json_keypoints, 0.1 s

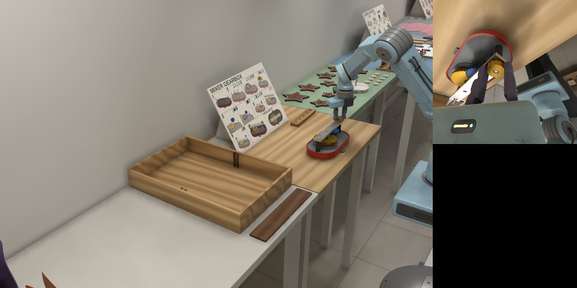R 503 -73 953, 0 0 -100, -53 -85 0, 29. Base. Camera -121 1568 1702, 56 -70 -46, -79 -61 -4
{"arm": {"points": [503.2, -73.1, 1073.1, 515.7, -52.0, 953.2, 490.1, -93.4, 953.1]}, "base": [0.0, 0.0, 0.000]}

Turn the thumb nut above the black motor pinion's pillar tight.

{"arm": {"points": [500.8, -71.4, 1073.1, 513.8, -56.0, 953.1, 487.5, -85.9, 953.1]}, "base": [0.0, 0.2, 0.000]}
